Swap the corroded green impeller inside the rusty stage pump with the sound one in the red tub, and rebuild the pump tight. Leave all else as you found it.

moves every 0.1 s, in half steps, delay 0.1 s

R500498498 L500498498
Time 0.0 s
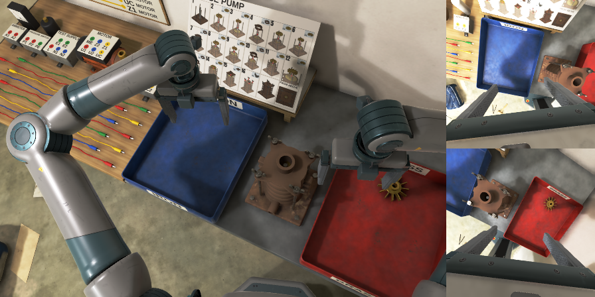C563 R547705326500600500600500490128e622676325 L457707371500600500600500490128e382659336

B500503498
B498509494
B496518488
B495528482
B494537476
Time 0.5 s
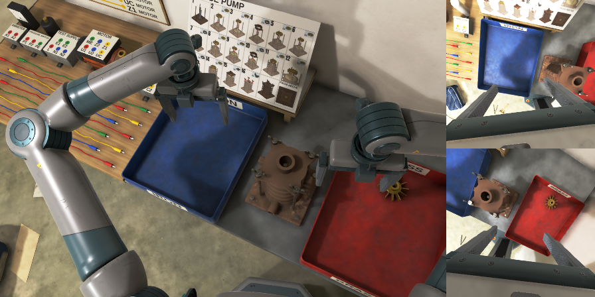C563 R545706324500600500599500488128e620676322 L456707372499600500599501488128e380659338

R492498498 B493544471
B492551466
B491557462
B491561459
B491564457
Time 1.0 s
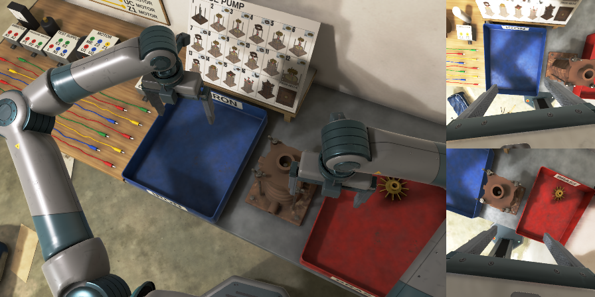C563 R528705317500600500597500475128e605676307 L446707375500600500597500475128e368659350

B490567455
B490568455
B490568455
B490566456
B490563458
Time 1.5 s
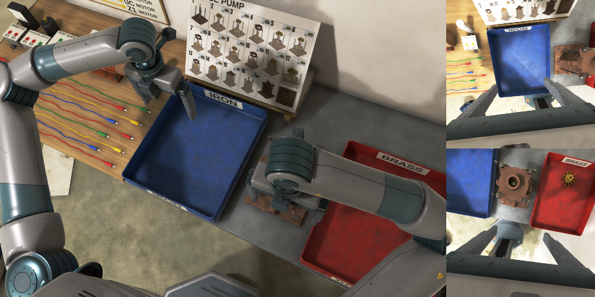C563 R506705310500600500591500459128e580676288 L435707382500600500591500459128e354659370

B491559461
L502498496 B492553465
B493546469
B494539474
B495531479
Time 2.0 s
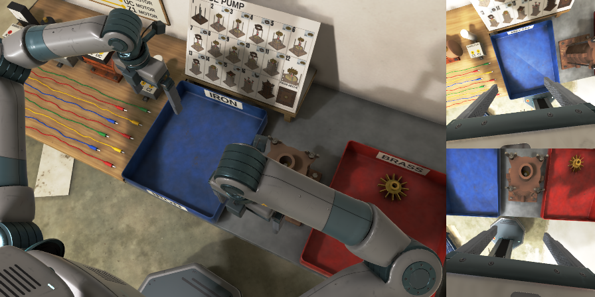C563 R487705308500600500585500447128e557676275 L427707389500600500585500447128e345659389

B496523485
B497513491
hold
hold
hold
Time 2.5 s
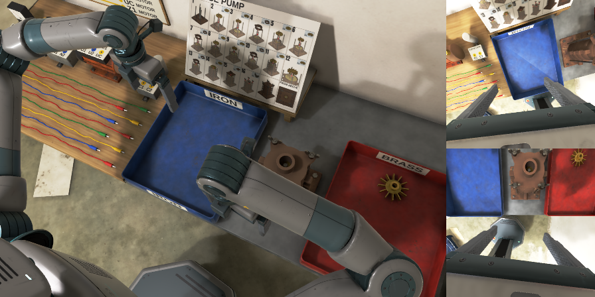C563 R482705308500600500583500444128e548676271 L425707391500600500583500444128e343659395

hold
hold
hold
hold
hold
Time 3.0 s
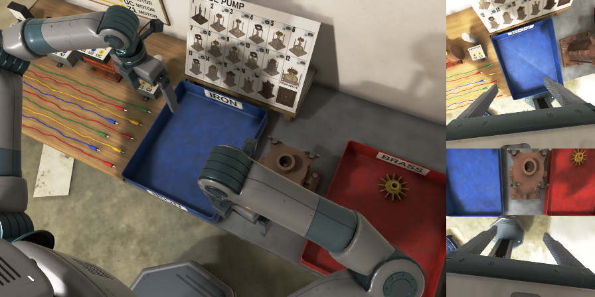C563 R482705308500600500583500444128e548676271 L425707391500600500583500444128e343659395

R512486506500512500460e504478486
R528476518500528500460e510458468
R553474541500556500460e515426442
R575482559500582500460e515408426
R593496571502606500462e509394418
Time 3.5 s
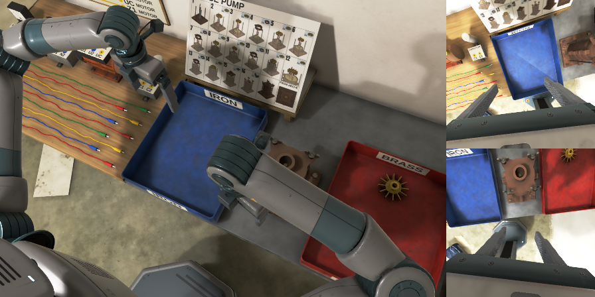C563 R487703312500600499571499430066e550670267 L425707391500600500583500444128e343659395

R603510577502622500500e505420436
R601528575504630498500
R595544571504634498500
R585568563502634498500
R573590555502630498500e508534504
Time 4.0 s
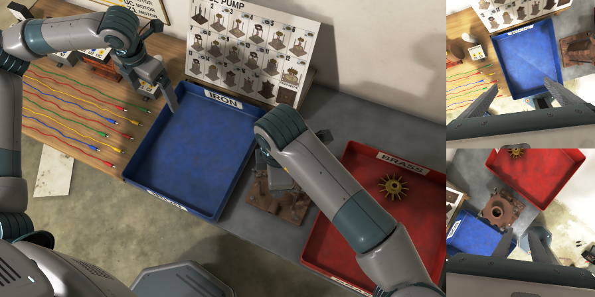C563 R506707327499600499495499400042e551657257 L425707390500600500583500444128e343659395

R553606539502616498500e508540506
R536608527502596498500
R520588514502564498500
R508564506502536498500
R502538502
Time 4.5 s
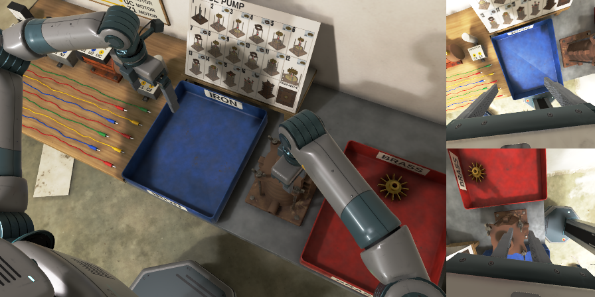C563 R516726334499600500433499426042e552664257 L425707390500600500583500444128e343659395

R500522498
R498510498
hold
hold
hold
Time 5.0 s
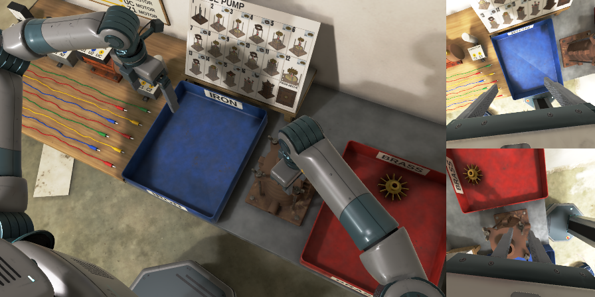C563 R516730334500600500430500429042e553667257 L425707390500600500583500444128e343659395

hold
hold
R498496498
R498496496
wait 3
R504506492500502500500
R510514486500504500500
R510522486
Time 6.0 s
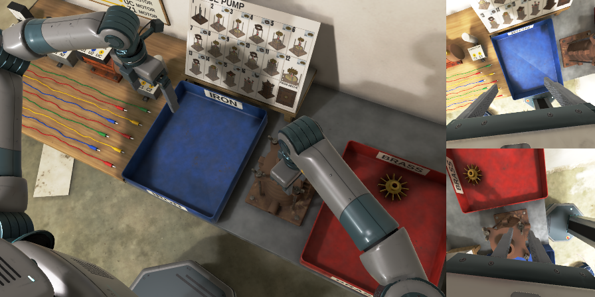C563 R516730334500600500430500429042e553667257 L425707391500600500583500444128e343659395

R502524492
R474518506
R446510515
R430502501
R432500475
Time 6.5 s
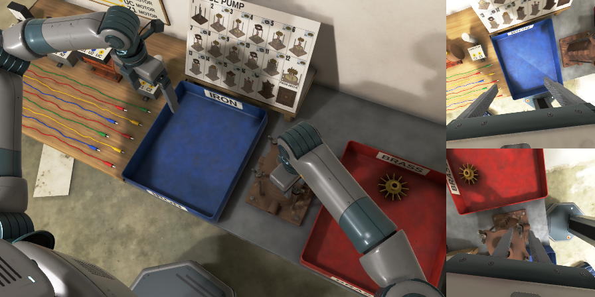C563 R513734334500600500428500430042e553669259 L425707390500600500583500444128e343659395

R461498441e506494476
R495498422
R535496422
R565498441
R574498481
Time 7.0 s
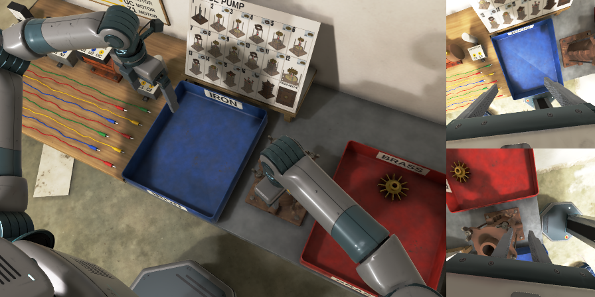C563 R508734325500600501429501430042e555668253 L425707391500600500583500444128e342659395

R568498521498502500500
R537498557
R505498574
R463498571e475492584
R433498553e475488576
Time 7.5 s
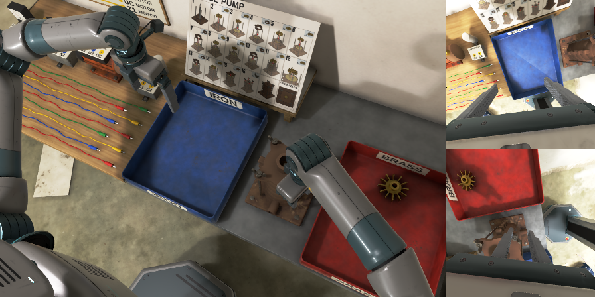C563 R519734328499600499428499430041e555670251 L425707390500600500583500444128e343659395

R422496515
R428496475
R459498439
R495498420
R535498424
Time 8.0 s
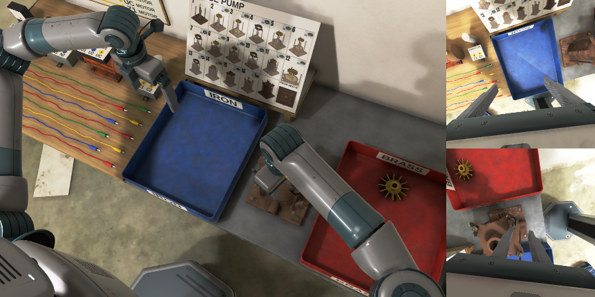C563 R507734331501600500428501431042e552667259 L425707391500600500583500444128e343659395

R565498443
R574498481
R568498519e502504492
R537498555e491500536
R503498574e481492568
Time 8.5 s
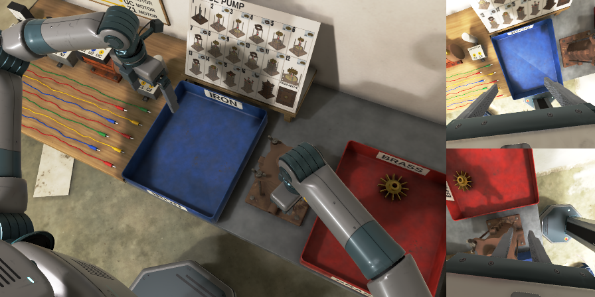C563 R518734323500600500428500430041e556669248 L425707390500600500583500444128e343659395

R463498571
R435498553
R422498515
R428496477
R459496439
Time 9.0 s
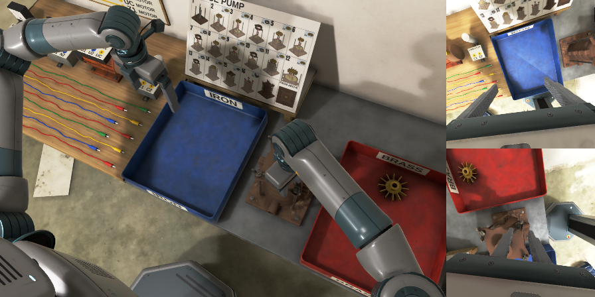C563 R512734334500600499428500431042e552668260 L425708391500600500583500444128e343659395

R495496420
R535498424
R565498443
R574498481e513508454
R570498519e502502492
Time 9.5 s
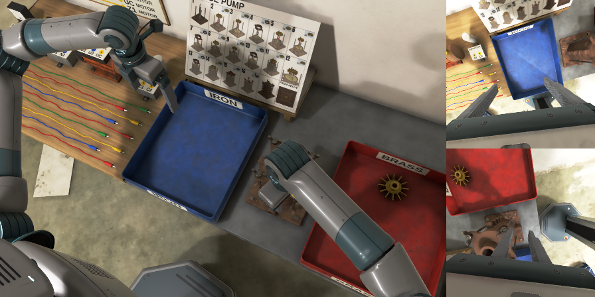C563 R511734322500600500428501430042e555669250 L425707390500600500583500444128e342659395

R537498555
R505498574
R463498571
R433498553
R422498515
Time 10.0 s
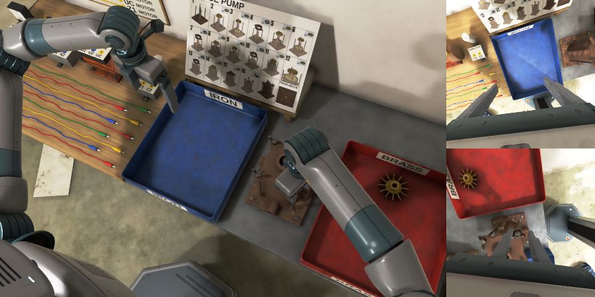C563 R518733331500600499428499431042e554669254 L425707390500600500583500444128e343659395

R428498475
R459496441
R493496422
R535498424e523504422
R565498443e521508424
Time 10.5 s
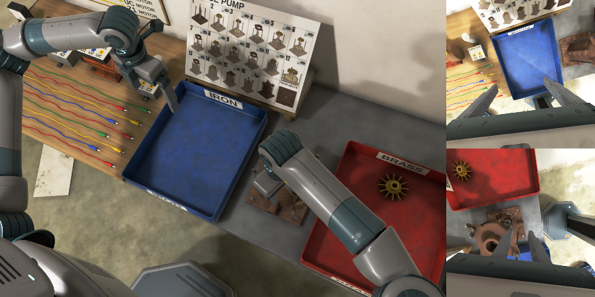C563 R507733328501600500428501430042e553668256 L425707391500600500583500444128e342659395

R574498479e513506452
R566498521e502504494
R525498556
R489500576500504498500
R483502562500520498500
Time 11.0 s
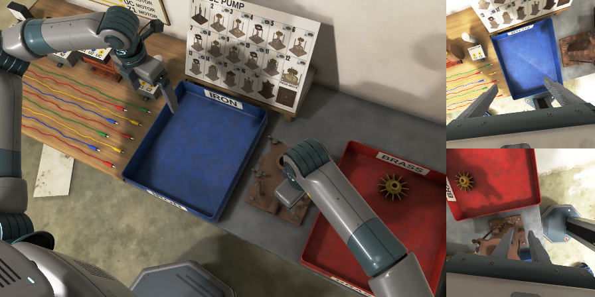C563 R518733325499600500428500430041e556669249 L425707390500600500583500444128e343659395

R496506534500540500500
R506512510502562500500
R508518498502572500500
R504514494502558500500
hold
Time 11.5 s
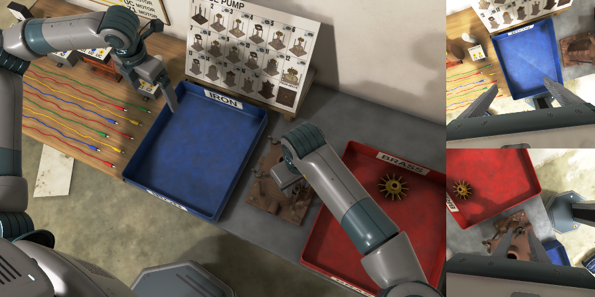C563 R517735332500600500412500453042e554669255 L425707391500600500583500444128e343659395

R498502500
R498500500
hold
hold
R500498498500500498460 L508488494500504500460
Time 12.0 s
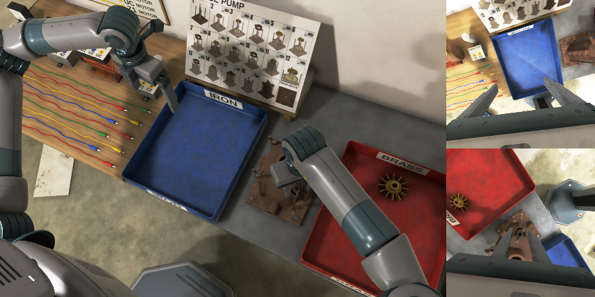C563 R517736332500600500406500467042e554670255 L425707391500600500583500444128e343659395

R500498498500500498460 L520478492500510500460
R498498498500500498476 L546474485500520500460
L570478477500530500460
L598486469500544500462e602474493
R498498498500492500500 L617492464502556500500e616470488
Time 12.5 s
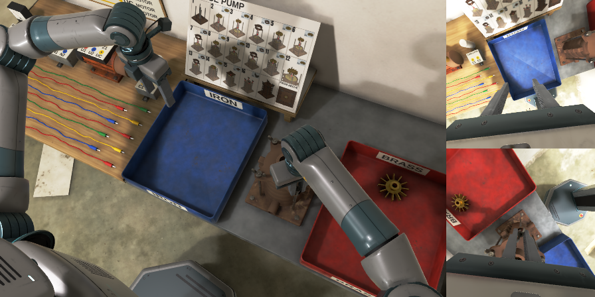C563 R518736332501600500406501467017e554670255 L431704389500600499578500437051e349657395

R498498498500454500500e498500504 L629496462502568500500e630474482
R500498498500410500500 L635498458502578498500e638488478
R500498500500374500500 L637500458500584498500e640500474
R500498500498358500500 L639500458500588498500
R500498500498352500500 L639502460500590498500
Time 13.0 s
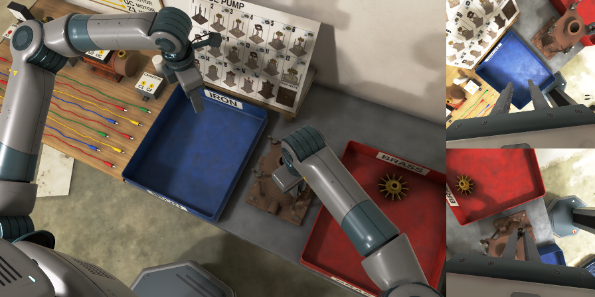C563 R518736332500600500425501434017e554670255 L456703382499600500541500409042e374653392

R500498502500350500500 L639506460500592498500
R500498502500350500500e500510504 L637514460502592498500
R500498502500348500500 L633526460502590498500
R498498502500348500500 L627544462502584498500e623530438
R498498502500350500500 L617562466500578498500e611540440
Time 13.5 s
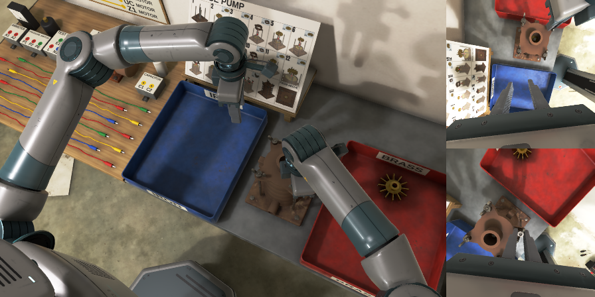C563 R518736332500600500518500402017e554672256 L484705374499600500479500402042e402656382

R498498504500356498500 L596580473500568498500e587552451
R496494504500368498500 L572592479500558498500e565560465
R496482504500406498500 L544590489502544498500e540554481
R500466502 L524578494502530496500
R514440500500488500500 L510556498502518498500
